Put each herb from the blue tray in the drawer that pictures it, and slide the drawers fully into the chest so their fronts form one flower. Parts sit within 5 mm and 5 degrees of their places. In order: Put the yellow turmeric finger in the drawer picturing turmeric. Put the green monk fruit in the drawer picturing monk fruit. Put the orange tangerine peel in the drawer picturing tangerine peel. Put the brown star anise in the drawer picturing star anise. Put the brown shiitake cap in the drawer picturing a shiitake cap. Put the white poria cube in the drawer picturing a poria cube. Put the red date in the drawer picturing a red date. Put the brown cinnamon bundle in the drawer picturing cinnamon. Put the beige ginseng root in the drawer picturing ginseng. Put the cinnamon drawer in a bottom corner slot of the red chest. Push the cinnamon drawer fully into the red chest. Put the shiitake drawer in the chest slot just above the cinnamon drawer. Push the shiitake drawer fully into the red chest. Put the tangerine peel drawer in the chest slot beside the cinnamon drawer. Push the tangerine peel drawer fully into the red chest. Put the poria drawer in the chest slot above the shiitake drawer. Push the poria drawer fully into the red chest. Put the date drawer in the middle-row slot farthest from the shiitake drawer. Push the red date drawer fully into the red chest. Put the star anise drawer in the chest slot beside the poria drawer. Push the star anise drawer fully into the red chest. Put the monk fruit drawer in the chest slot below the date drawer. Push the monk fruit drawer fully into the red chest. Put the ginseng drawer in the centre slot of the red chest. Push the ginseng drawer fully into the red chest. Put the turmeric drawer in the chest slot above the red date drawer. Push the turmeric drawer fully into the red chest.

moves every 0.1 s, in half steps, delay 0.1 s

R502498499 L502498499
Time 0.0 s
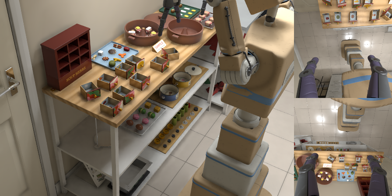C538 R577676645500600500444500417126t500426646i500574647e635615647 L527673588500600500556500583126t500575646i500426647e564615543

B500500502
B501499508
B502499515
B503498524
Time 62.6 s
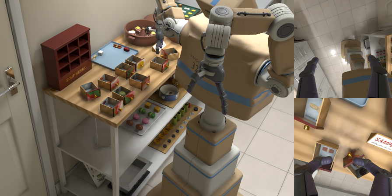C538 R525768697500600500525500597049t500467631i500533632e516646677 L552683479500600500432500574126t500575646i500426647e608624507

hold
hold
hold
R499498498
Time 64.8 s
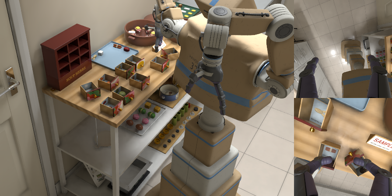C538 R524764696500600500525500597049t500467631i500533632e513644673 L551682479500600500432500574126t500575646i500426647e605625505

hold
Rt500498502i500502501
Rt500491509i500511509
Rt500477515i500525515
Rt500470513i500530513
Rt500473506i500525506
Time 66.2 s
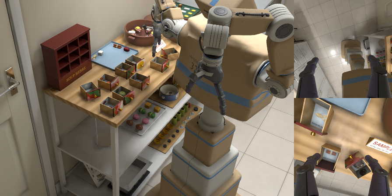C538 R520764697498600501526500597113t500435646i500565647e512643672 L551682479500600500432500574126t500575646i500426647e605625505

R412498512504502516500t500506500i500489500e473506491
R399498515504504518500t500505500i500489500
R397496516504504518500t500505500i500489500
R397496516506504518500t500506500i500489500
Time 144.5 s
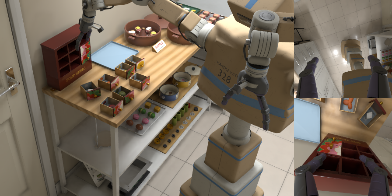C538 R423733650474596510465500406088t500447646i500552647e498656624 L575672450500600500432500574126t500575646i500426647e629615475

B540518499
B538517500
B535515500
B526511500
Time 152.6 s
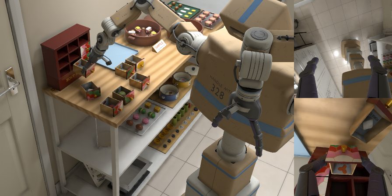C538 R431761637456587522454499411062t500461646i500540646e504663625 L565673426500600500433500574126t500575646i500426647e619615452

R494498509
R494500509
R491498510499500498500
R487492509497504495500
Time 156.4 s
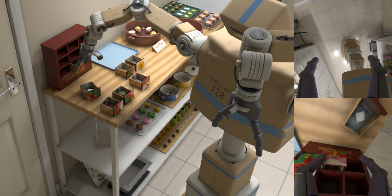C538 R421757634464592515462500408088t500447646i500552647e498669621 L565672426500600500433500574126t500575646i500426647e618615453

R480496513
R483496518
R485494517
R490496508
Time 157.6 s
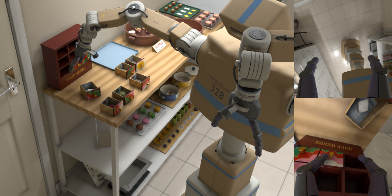C538 R416757636464592514464500407079t500453646i500548647e493675617 L564673427500600500433500574126t500575646i500426647e618615452

R543496470499508498500t500499500i500499500e520480518
R549500461497518495500t500502500i500492500
R558506443496536493500t500499500i500501500
R562508427494552490500t500501500
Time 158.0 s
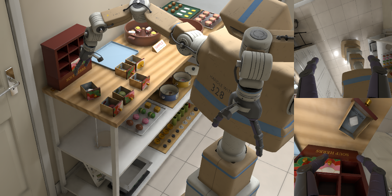C538 R425758628468593516455500411072t500454646i500543647e498670621 L565673426500600500432500574126t500575646i500426647e618615452

R558508420492560490500t500499500
R548512434492554490500
R538518458494538492500
R529520475495526495500e488548489
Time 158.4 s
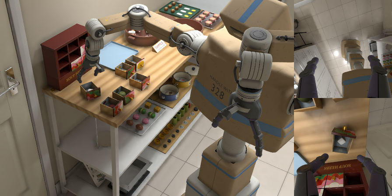C538 R434760614480596521425499434076t500453646i500545647e495679620 L564673426500600500433500574126t500575646i500426647e618615452

R522520479497520497500e490520489 Le501500504
R515520483496512499500e492512490
R511522490498506499500
hold
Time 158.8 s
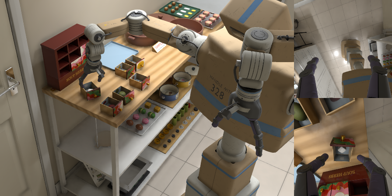C538 R438765610484597521418499443076t500453646i500545647e494685618 L565673426500600500432500574126t500575646i500426647e619614452

hold
hold
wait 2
R504508499505500503500
R504522499513500507500
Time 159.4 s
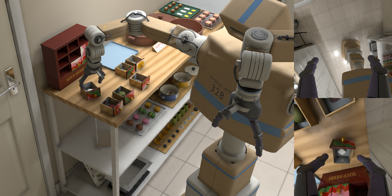C538 R438767610485597521418499443076t500453646i500546647e494685618 L565673426500600500433500574126t500575646i500426647e619615453

R507538498514500510500
R507544498512500509500
R505540497
R504530499503500503500
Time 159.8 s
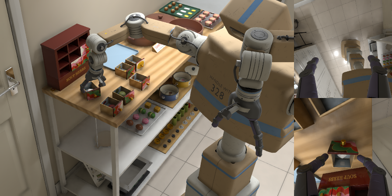C538 R438774610480593529418500443076t500453646i500546647e493688617 L565673426500600500433500574126t500575646i500426647e619615453

R504514501
R504504501
hold
hold
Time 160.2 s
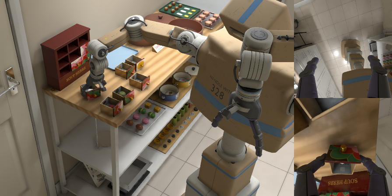C538 R438779610479593531418500443076t500453646i500546647e493691616 L565673426500600500433500574126t500575646i500426647e619615453

Rt500512500i500488500
hold
Rt500512500i500489500
Rt500501499i500495499
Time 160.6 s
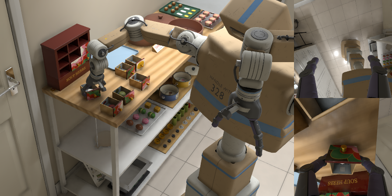C538 R438778610479593530418500443064t500460646i500541647e493691616 L565673426500600500433500574126t500575646i500426647e619615453

Rt500507499i500484498
Rt500514497i500474494
R504494499t500516497
R504490499t500520496i500474494
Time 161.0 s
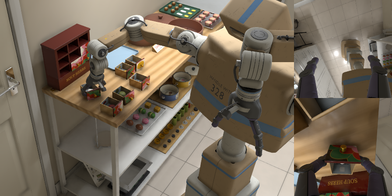C538 R438779610479593530418500443062t500460646i500539647e493691616 L564673426500600500433500574126t500575646i500426647e619615453

R502480501
R502470501t500519497
R504454499i500473494
R502434499
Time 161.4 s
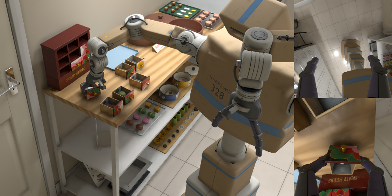C538 R438775610479593530418500443062t500460646i500539646e493689617 L565673426500600500433500574126t500575646i500426647e619615453

R503432503
R505448505502498501500
R508470510
R509478513500498500500
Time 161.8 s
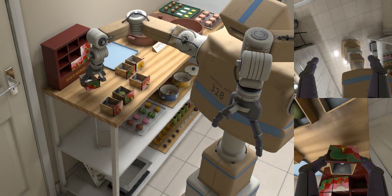C538 R439764611478593531418500442062t500460646i500539646e494685618 L565673426500600500433500574126t500575646i500426647e619615453

R510476511500496500500
R508472508
R506472508502496501500e505480503 Le492502500
R507470514502494501500
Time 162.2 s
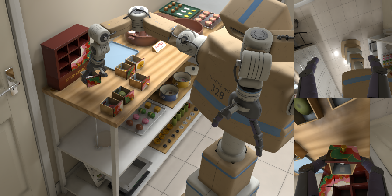C538 R439759613477593530420500441062t500460646i500539646e496681620 L565673426500600500433500574126t500575646i500426647e619615453

R516456541503484503500
R527442565505474505500
R538432584505468505500
R539432587505468505500
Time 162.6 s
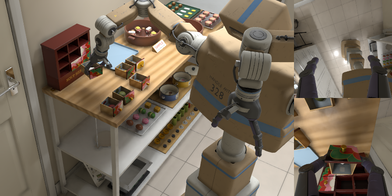C538 R442751622471591530428501431062t500460646i500539646e502664624 L564673426500600500433500574126t500575646i500426647e619615452

R539434589505468505500
R534440583505470505500
R523446578503474505500
R509454570503478505500
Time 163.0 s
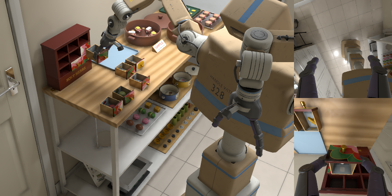C538 R449738640461589526445500416062t500460646i500539646e520648629 L565673426500600500432500574126t500575646i500426647e618615452

R487468557501486502500
R469480548501492502500
R467492531
R476496521
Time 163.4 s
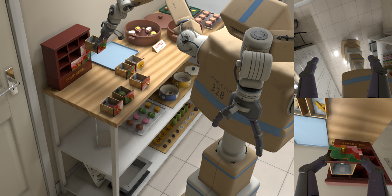C538 R445733651458588522453500412062t500460646i500539646e526647630 L565673426500600500432500574126t500575646i500426647e618615452

R489496510
hold
hold
hold
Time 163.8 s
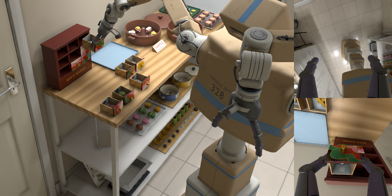C538 R442733653458588523453500412062t500460646i500539646e523648630 L565673426500600500433500574126t500575646i500426647e618615452

R497496503499498502500
R492496506499496502500
R489498510
R492498508
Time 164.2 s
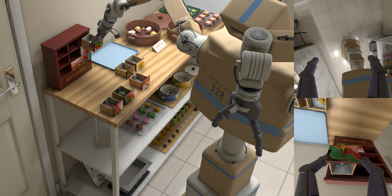C538 R441733654457587522455500411062t500460646i500539646e522649630 L565673426500600500433500574126t500575646i500426647e618615452

R494500509
R496498509
R491496510499502498500
R485490509498506493500
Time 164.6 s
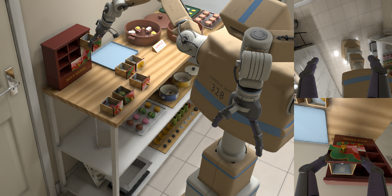C538 R439734656457588522455499411062t500460646i500539646e520650630 L565673426500600500433500574126t500575646i500426647e618615452

R476486506493510488500
R471484507491512485500
R470488511492510490500
R471492515497506495500
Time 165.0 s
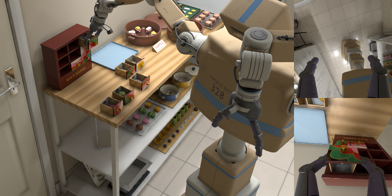C538 R433732657466592520449499414062t500460646i500539646e511652625 L564673426500600500433500574126t500575646i500426647e618615452

R475494516
R482496514
R492496508
hold
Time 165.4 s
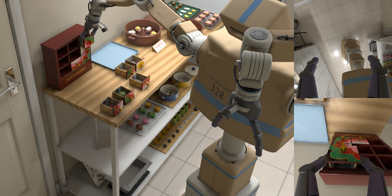C538 R428732660468593519447499415062t500460646i500539646e502657620 L564673426500600500433500574126t500575646i500426647e619615452

hold
hold
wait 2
R507496498
hold
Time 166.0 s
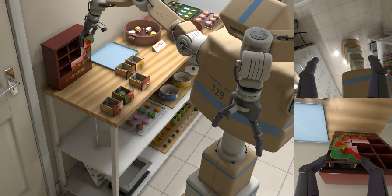C538 R428731661467592520447499415062t500460646i500539646e501657620 L565673426500600500433500574126t500575646i500426647e618615452

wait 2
Rt500509499i500486498
Rt500501500i500499500
R506496500t500498500i500502500
Rt500496500i500504500
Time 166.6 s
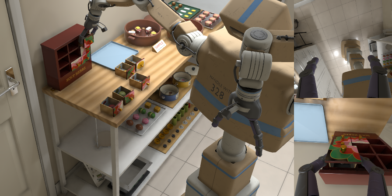C538 R428731661467592520447499415063t500460646i500540647e501657620 L565673426500600500433500574126t500575646i500426647e618615452

Rt500490500i500510500
Rt500488500i500512500
Rt500492500i500509500
Ri500504500
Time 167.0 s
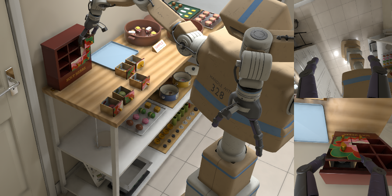C538 R428731661467592520447499415082t500450646i500548647e502657620 L565673426500600500433500574126t500575646i500426647e618615452

hold
hold
R510496494
R518494488
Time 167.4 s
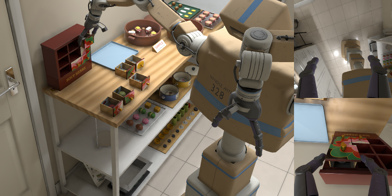C538 R428731661467592520447499415088t500447646i500552647e502657620 L565673426500600500433500574126t500575646i500426647e618615452

R528492478500496500500
R537488470500490500500
R532488463500484500500
R517488459501478498500
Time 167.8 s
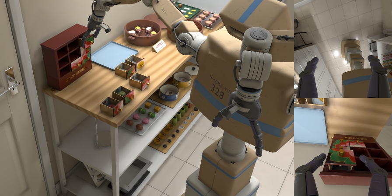C538 R433730656466592518451500413088t500447646i500552647e508653624 L565673426500600500433500574126t500575646i500426647e618615452

R496490466501476498500
R480492482500480500500
R473496499498488499500
R472496513
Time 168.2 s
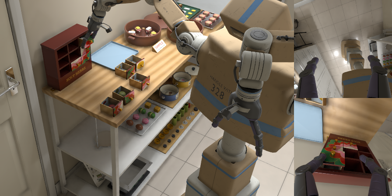C538 R431729650465592514464500407088t500447646i500552647e510651624 L564673426500600500433500574126t500575646i500426647e618615452

R473496518
R479496515
R490496508
hold
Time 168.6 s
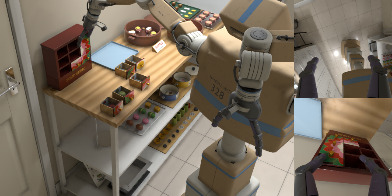C538 R425729653465593513465500406088t500447646i500552647e502655620 L564673426500600500433500574126t500575646i500426647e618615452

R502496501
hold
hold
R514496493t500506500i500496500
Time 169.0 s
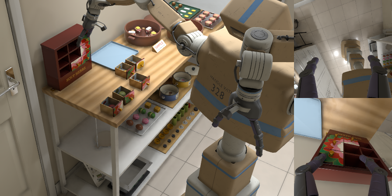C538 R425729653465593513465500406088t500448646i500552647e502655619 L565673426500600500433500574126t500575646i500426647e618615452

R529498483
R550502466i500496500
R565506449500502500500t500499500e560470530
R568518429500504500500t500504500i500490500e556474525
